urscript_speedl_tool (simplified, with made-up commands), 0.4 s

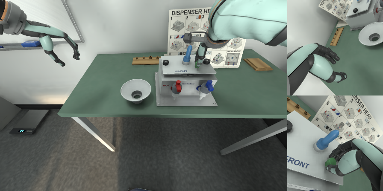R 207 235 370, 1 100 3, 35 -3 94, 15, tips 12 26 104, 21 53 105, 6 54 105. L -252 161 308, 0 100 -1, -55 0 -83, 34, tips 13 -16 105, 20 -62 106, 5 -63 105. Base. Camera 383, -4 75 66, 100 5 0

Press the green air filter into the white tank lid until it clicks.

right: speedl(in_tool([0.001, -0.001, 0.005, 0.00, 0.00, 0.00]), a=5)
right: rq_move(254)
right: set_thumb([0.002, 0.007, -0.002])
right: set_index([0.001, -0.002, 0.000])
right: set_middle([-0.001, -0.002, -0.002])
left: speedl(in_tool([0.000, 0.000, 0.000, 0.00, 0.00, 0.00]), a=5)
left: rq_move(148)
left: set_thumb([0.000, 0.000, 0.000])
left: set_index([0.000, 0.000, 0.000])
left: set_middle([0.000, 0.000, 0.000])
set_base([0.000, 0.000, 0.000])
